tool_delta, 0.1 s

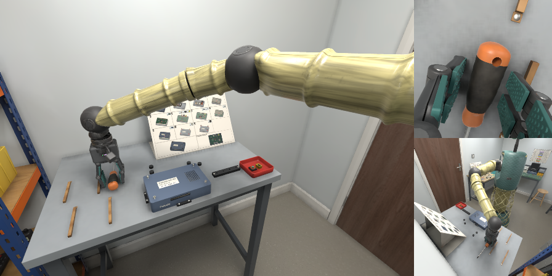R -346 448 565, 1 100 0, -92 1 -40, 51. Base. Camera 472, 0 44 90, 100 -1 0

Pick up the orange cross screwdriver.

R500500500500499500500 B500500500
